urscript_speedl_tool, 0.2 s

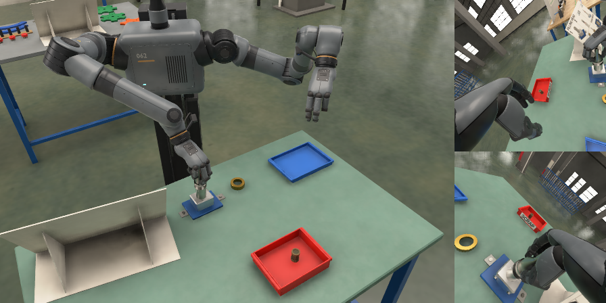R -115 821 910, 0 100 0, 69 0 -73, 23, tips 17 25 123, 25 65 124, 6 64 124, -14 43 57. L 247 616 969, 1 100 -1, 28 1 96, 44, tips 17 -16 124, 26 -77 125, 6 -77 124, -13 -40 67. Base. Camera 960, -2 62 79, 100 3 0

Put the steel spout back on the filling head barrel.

speedl(in_tool([0.000, 0.001, 0.025, 0.00, 0.00, 0.00]), a=5) # right
rq_move(233) # right
set_thumb([0.000, 0.000, 0.000]) # right
set_index([0.000, 0.000, 0.000]) # right
set_middle([0.000, 0.000, 0.000]) # right
set_ring([0.000, 0.000, 0.000]) # right
speedl(in_tool([0.000, 0.000, 0.000, 0.00, 0.00, 0.00]), a=5) # left
rq_move(137) # left
set_thumb([0.000, 0.000, 0.000]) # left
set_index([0.000, 0.000, 0.000]) # left
set_middle([0.000, 0.000, 0.000]) # left
set_ring([0.000, 0.000, 0.000]) # left
set_base([0.000, 0.000, 0.00])
